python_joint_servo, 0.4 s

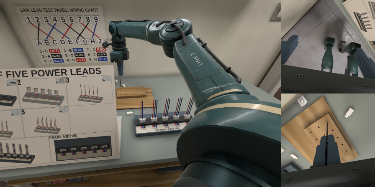R joints -65 146 50 45 124 -88 -30, 599 -383 125, 0 3 -100, 54 -84 -2, 1. L joints 140 38 -120 85 -53 98 -141, 460 233 269, 0 0 -100, 0 -100 0, 110. Torso joints 260. Base. Head -43 35. Camera 94 -60 404, 60 -55 -58, -68 -73 0
right.servo_j([-1.142, 2.554, 0.878, 0.779, 2.158, -1.531, -0.515])
right.gripper.move(0.001)
left.servo_j([2.441, 0.667, -2.091, 1.483, -0.930, 1.714, -2.456])
left.gripper.move(0.110)
torso.move(0.260)
base.move(0.000, 0.000, 0.000)
head.move(-0.746, 0.613)

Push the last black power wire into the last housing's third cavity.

right.servo_j([-0.958, 2.439, 0.857, 1.069, 2.129, -1.552, -0.374])
right.gripper.move(0.000)
